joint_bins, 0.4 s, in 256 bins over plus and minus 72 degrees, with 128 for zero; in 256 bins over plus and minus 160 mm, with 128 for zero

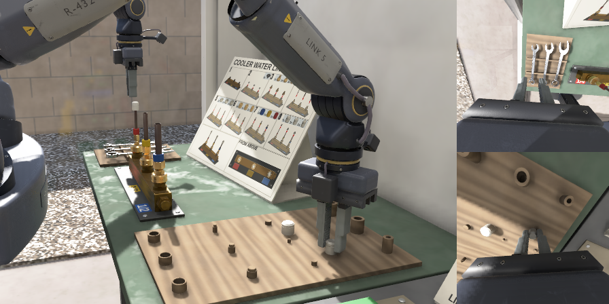R joints 11 59 7 71 -33 53 -15, 587 -254 809, -1 0 -100, 48 -88 0, 17. L joints 34 24 -1 89 -19 57 -26, 409 492 949, -1 0 -100, 0 -100 0, 24. Torso joints 530. Base. Camera 195 -843 1131, 34 91 -26, 94 -35 1

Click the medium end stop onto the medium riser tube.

124 121 129 133 129 131 131 27 128 128 128 128 128 128 128 56 128 128 128 128
